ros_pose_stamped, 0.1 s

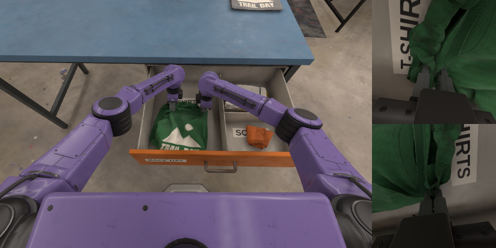R 561 -91 635, 5 0 -100, 100 -2 5, 7. L 581 72 623, -13 10 -99, -99 0 13, 19. Base. Head 0 63. Camera 112 0 1345, 45 0 -89, 0 -100 0
right_pose: {position: {x: 0.5608, y: -0.0906, z: 0.6351}, orientation: {x: 0.714, y: 0.700, z: 0.018, w: 0.019}}
right_gripper: {position: 0.0072}
left_pose: {position: {x: 0.5815, y: 0.0718, z: 0.6230}, orientation: {x: 0.701, y: -0.708, z: -0.080, w: 0.012}}
left_gripper: {position: 0.0192}
base: {forward: 0.0000, left: 0.0000, turn_left: 0.000}
head: {pan: 0.001, tilt: 1.100}

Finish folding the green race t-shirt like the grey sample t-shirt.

right_pose: {position: {x: 0.5612, y: -0.0907, z: 0.6342}, orientation: {x: 0.713, y: 0.700, z: 0.017, w: 0.018}}
right_gripper: {position: 0.0071}
left_pose: {position: {x: 0.5756, y: 0.0725, z: 0.6199}, orientation: {x: 0.701, y: -0.708, z: -0.083, w: 0.013}}
left_gripper: {position: 0.0156}
base: {forward: 0.0000, left: 0.0000, turn_left: 0.001}
